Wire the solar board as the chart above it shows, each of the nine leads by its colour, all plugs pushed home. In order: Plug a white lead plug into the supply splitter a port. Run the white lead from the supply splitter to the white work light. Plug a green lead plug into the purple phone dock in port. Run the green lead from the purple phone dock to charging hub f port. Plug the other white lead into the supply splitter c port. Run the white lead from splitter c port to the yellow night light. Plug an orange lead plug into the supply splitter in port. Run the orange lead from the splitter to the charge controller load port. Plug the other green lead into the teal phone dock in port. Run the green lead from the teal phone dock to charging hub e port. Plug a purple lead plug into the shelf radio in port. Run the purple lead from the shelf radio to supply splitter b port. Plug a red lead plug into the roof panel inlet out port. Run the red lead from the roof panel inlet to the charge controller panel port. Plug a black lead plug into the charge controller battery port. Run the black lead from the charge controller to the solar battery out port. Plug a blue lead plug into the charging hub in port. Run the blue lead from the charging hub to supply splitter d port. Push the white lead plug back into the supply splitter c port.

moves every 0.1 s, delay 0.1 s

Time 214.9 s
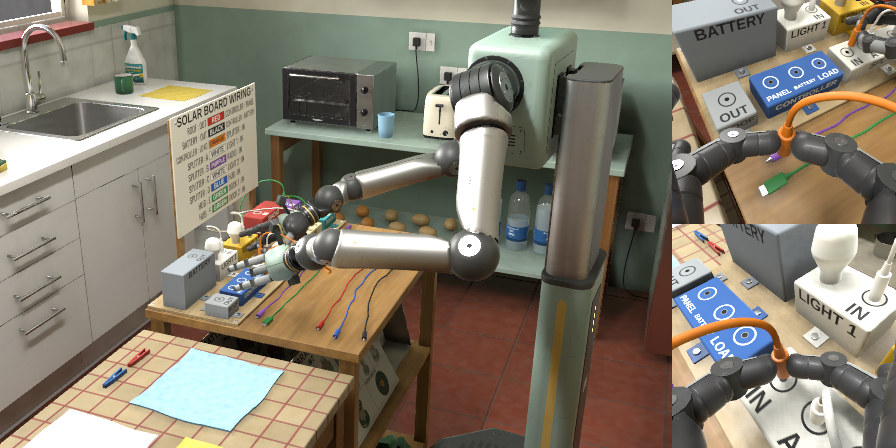C522 R450719739424545452447501585005t500486630i523586642m500509631r477578646e578669782 L459703679449550570581500559006t500514629i523422645m500490631r477422645e567659602

hold
R502501500498500500500
R502503499
R501503499498500500500
R500502500
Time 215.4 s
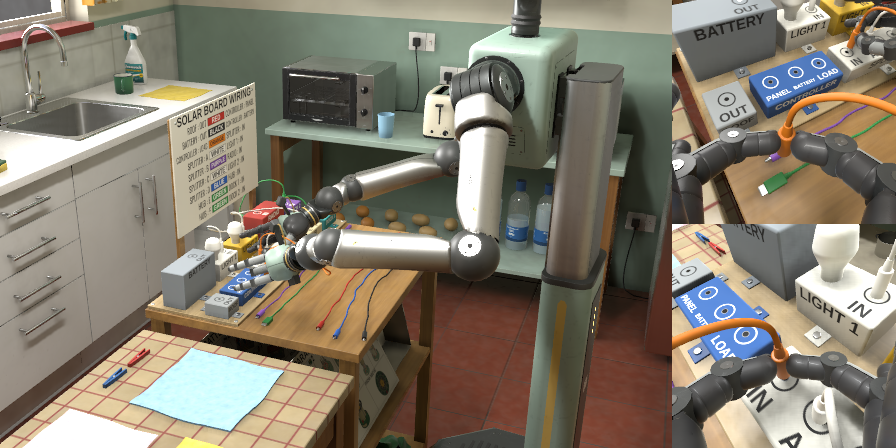C522 R450720739424544452447502585005t500486630i523586642m500509631r477578646e578668782 L459703679449550570581500559006t500514629i523422645m500490631r477422645e567659602

R501502500
R502503500
R502503500t500509495m500486492r500500499
Rt500511494m500484490
Rt500512493m500482488
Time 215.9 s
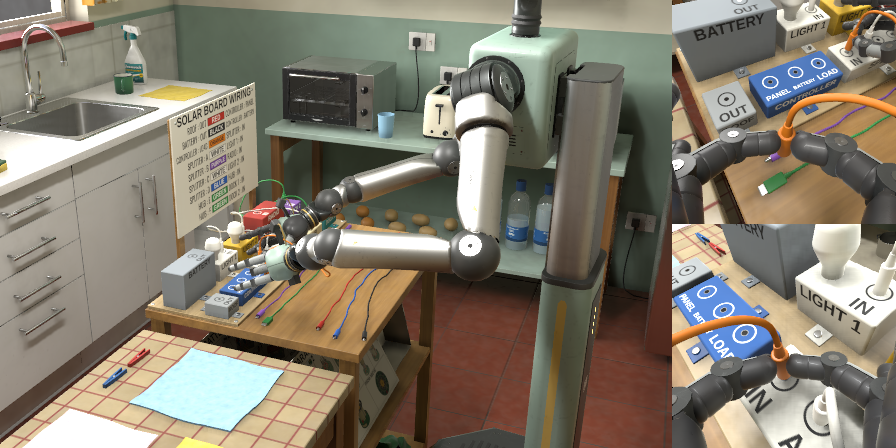C522 R450721739424543451447503585005t500486630i523586642m500509631r477578646e577668781 L459703679449550570581500559006t500514629i523422645m500490631r477422645e567659602

Rt500513491m500480486
Rt500515490m500477483
R502501501499501500500t500516489m500476482
R502501501498501500500
R503502501
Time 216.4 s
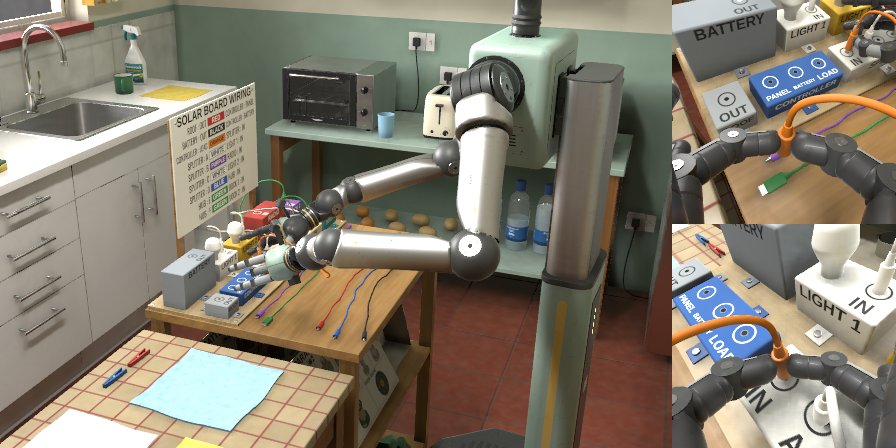C522 R450721739424543451448504585005t500486630i523586642m500509631r477578645e577668781 L459703679449550570581500559006t500514629i523422645m500490631r477422645e567659602

R503503500
R503504500
R502506501500500500500
hold
hold
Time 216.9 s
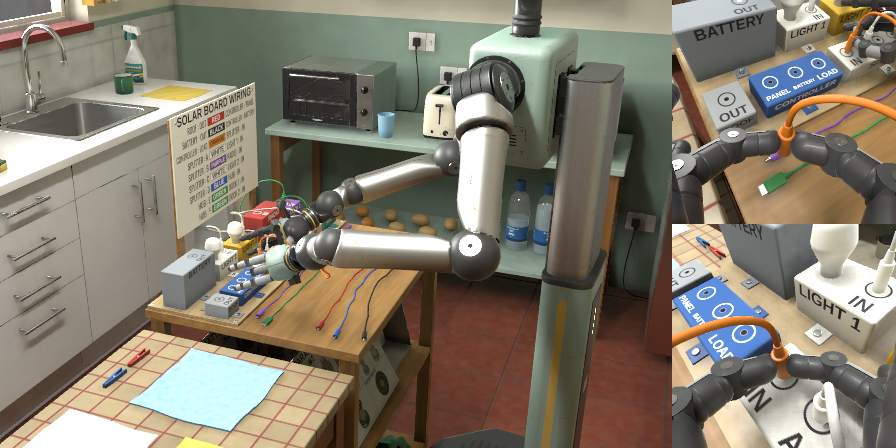C522 R450722739423542451448504585005t500486630i523586642m500509631r477578645e577668781 L459703679449550570581500559006t500514629i523422645m500490631r477422645e567659602

hold
hold
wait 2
R502501500t500516489m500477483
R502499500t500515490i500503498m500478485
Rt500511492i500504497m500484489r500506497
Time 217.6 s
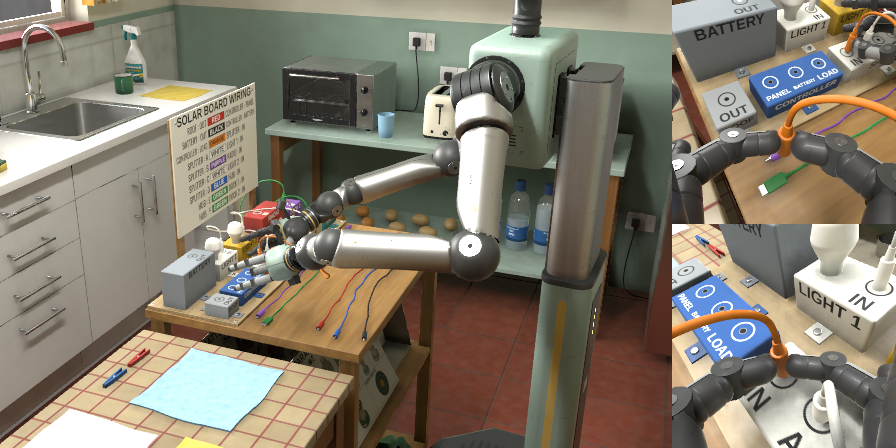C522 R450722739424542451448504585005t500486630i523586642m500509631r477578645e577668781 L459703679449550570581500559006t500514629i523422645m500490631r477422645e567659602

R501499500t500503497i500511492m500496496r500516492
Rt500498499m500505499r500520488
Rt500497499i500516487m500507500r500516489
Rt500497499i500512490m500507500r500511491
Rm500504501
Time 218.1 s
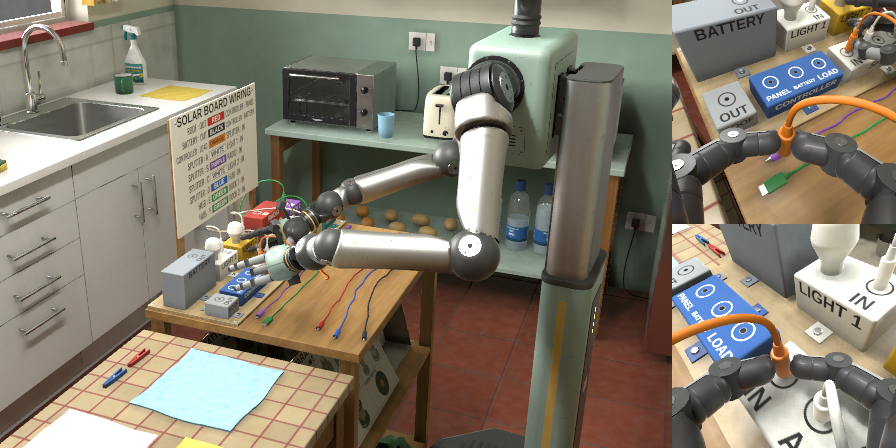C522 R450722739424542451448504585011t500484629i523596635m500513630r477597633e577668781 L459703679449550570581500559006t500514629i523422645m500490631r477422645e567659602

Rt500499500i500504496m500501500r500504497
R501498501i500502498r500503498
R501495501i500502498r500502498
R500492500499500501500i500504496r500502498
R499493498i500502498
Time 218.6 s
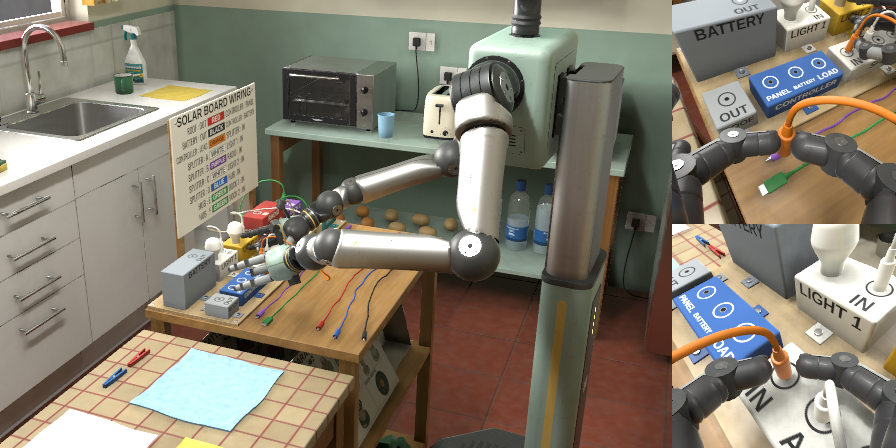C522 R450722739424542451448505585015t500483629i523599633m500515631r477602630e578668781 L459703679449550570581500559006t500514629i523422645m500490631r477422645e567659602

R497493497i500503497r500502498
Ri500504496r500502498
R500498499500499501500i500506495
Ri500505496
R500498500i500504497r500503497
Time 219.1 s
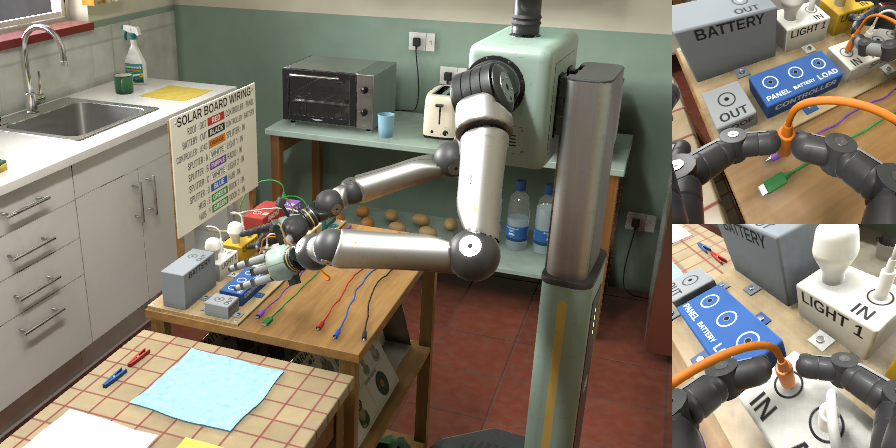C522 R449720738423541451449506586015t500483629i523598633m500515631r477600631e577668780 L459703679449550570581500559006t500514629i523422645m500490631r477422645e567659602

Ri500503497
Ri500503497r500501499
R500499501i500504496
R499499500i500505495r500502498
Rt500504500i500505495m500496500r500504496
Rt500505500i500504496m500495500r500503497
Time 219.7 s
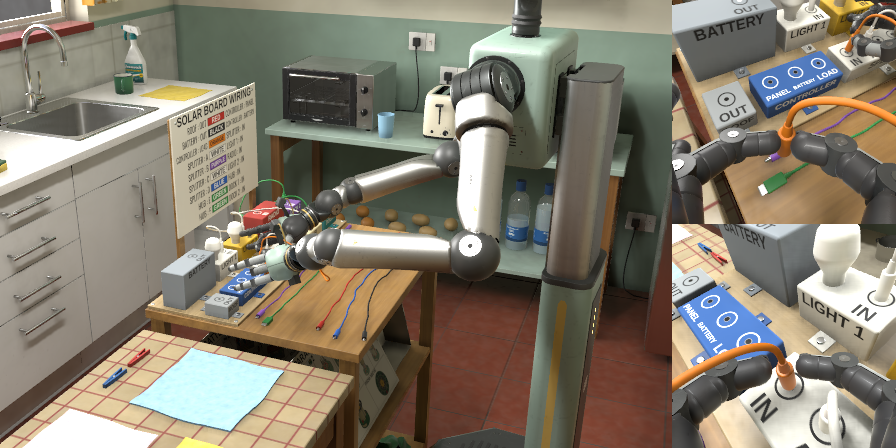C522 R449720738423541451449505586015t500483629i523598633m500515631r477599632e577668780 L459703679449550570581500559006t500514629i523422645m500490631r477422645e567659602

Rt500505500m500495500
Rt500504500m500495500
Rt500501499m500496498
Rt500505496i500501499m500490494r500500499
Rt500509494i500498501m500485490r500497503
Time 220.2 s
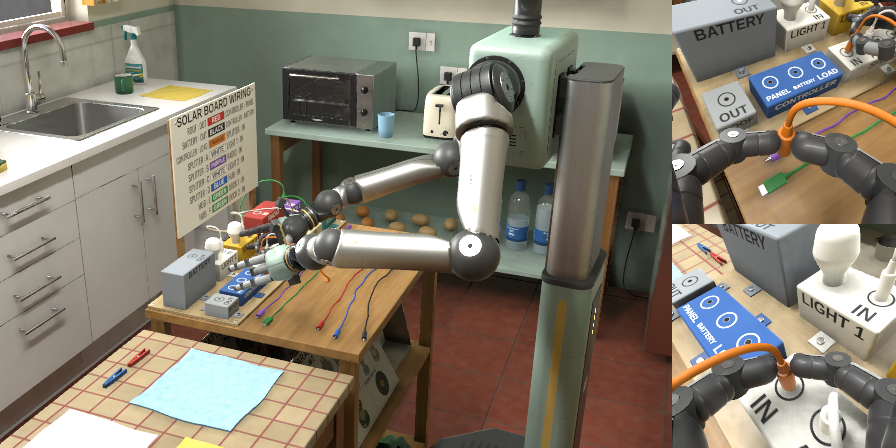C522 R449720737423541451449506586007t500487630i523598633m500511631r477599632e577668780 L459703679449550570581500559006t500514629i523422645m500490631r477422645e567659602

Rt500510494i500495504m500485491r500494505
Ri500495504r500493505
R499501500i500497502r500493505
R499504500i500498501r500494505
R501507500i500498501r500493504
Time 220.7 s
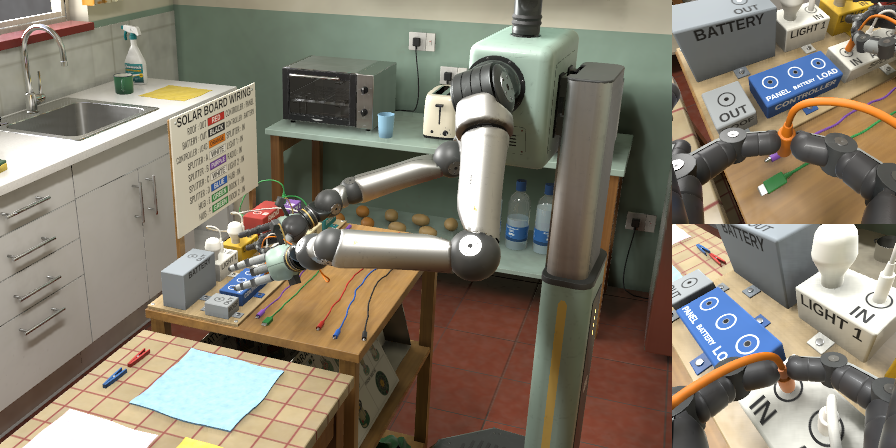C522 R448720738423541452449505586002t500489628i523591639m500509629r477593637e577668780 L459703679449550570581500559006t500514629i523422645m500490631r477422645e567659602

R501508500i500497502r500495503
Ri500495503r500498501
hold
hold
hold
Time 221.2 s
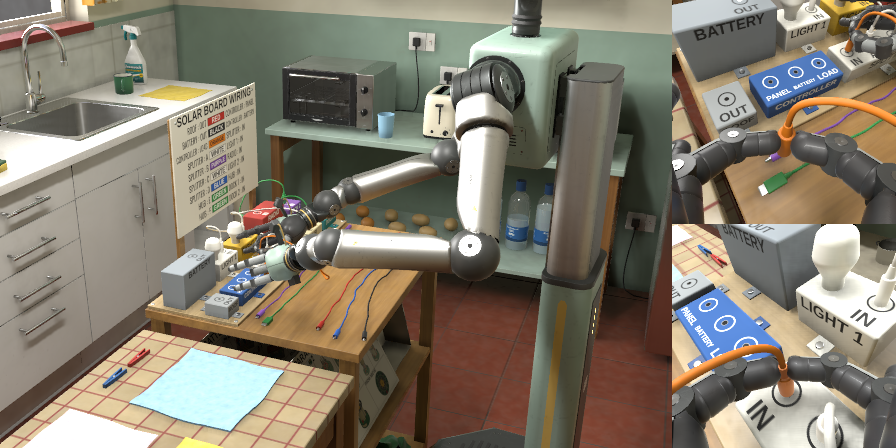C522 R448720737423540451448505585002t500489627i523587641m500509629r477584643e575667780 L459703679449550570581500559006t500514629i523422645m500490631r477422645e566659602

Ri500498501
hold
hold
R503507499i500498501
R503508499
R504509499
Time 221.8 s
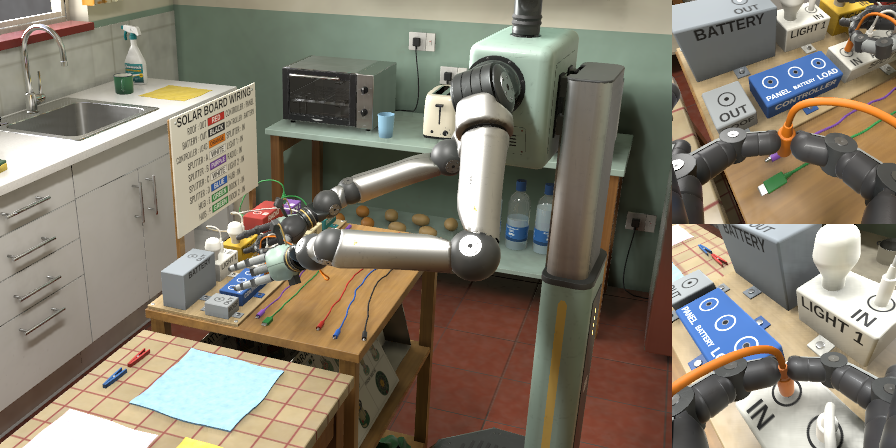C522 R448720737423540450448505585002t500489627i523583643m500509629r477584643e575667780 L459703679449550570581500559006t500514629i523422645m500490631r477422645e566659602

R505511500
R505513500i500498501
R505512500
R506512500
R506513501
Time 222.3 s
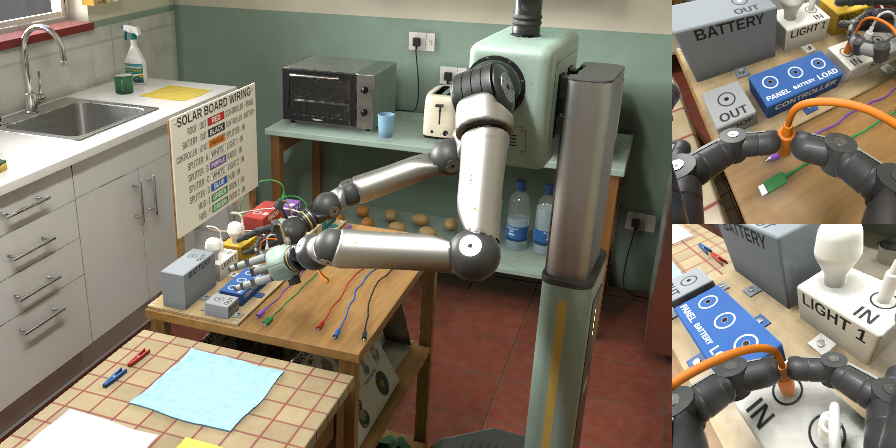C522 R448721737423540450448505585002t500489627i523581644m500509629r477584643e575667779 L459703679449550570581500559006t500514629i523422645m500490631r477422645e566659602

hold
hold
hold
hold
R504506501t500510494m500483490
R502501501r500505497
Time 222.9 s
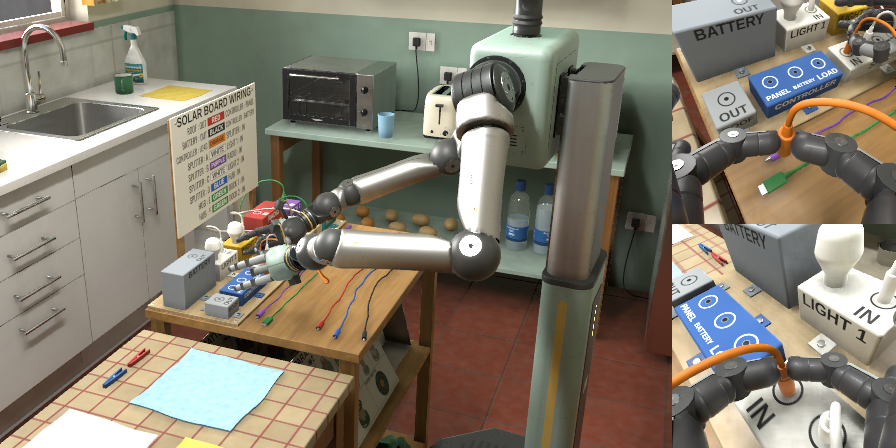C522 R448721737423540450448504585002t500489627i523581644m500509629r477584643e575666779 L459703679449550570581500559006t500514629i523422645m500490631r477422645e566659602

R501500500t500506496i500505497m500489493
R502500500t500499500i500515490m500500499r500511492
Rt500493501i500516490m500507501r500516488
Rt500493502i500513491m500508502r500514489
Rt500493502i500511492m500508502r500516487
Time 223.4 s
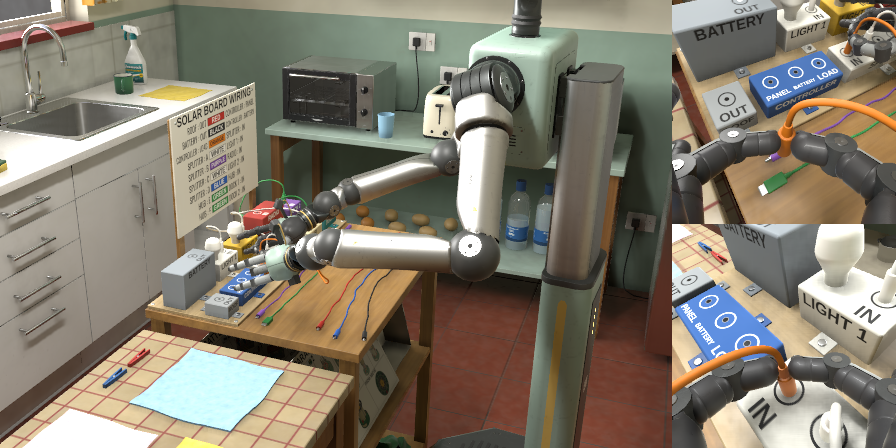C522 R448721737423541451448505585008t500486628i523595636m500512629r477589640e575667779 L459703679449550570581500559006t500514629i523422645m500490631r477422645e567659602

Rt500496501m500506502
Rt500499500i500504497m500502500r500513488
R501498503t500499500i500504496r500513488
R506494507502500501500t500496500m500502500r500513488e506503509
R511490510504499502500t500493500i500501499m500506500r500513488
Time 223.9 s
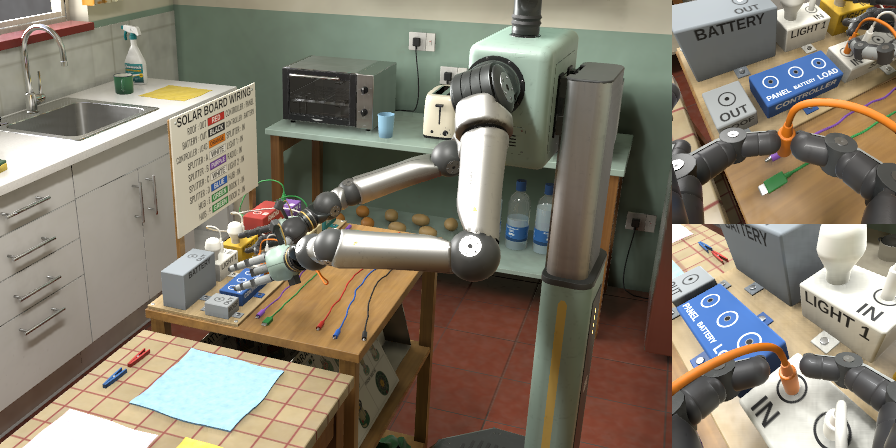C522 R449721737423541451448506585019t500481629i523600631m500518631r477596635e576667779 L459703679449550570581500559006t500514629i523422645m500490631r477422645e567659602

R516485512507499501500t500490500i500504497m500510500r500512487
R520481512509499499500t500490501m500509500r500505495
R521475512511499498500r500501499
R519471511511499497500m500504500r500499501
R518465511512499496500t500498500
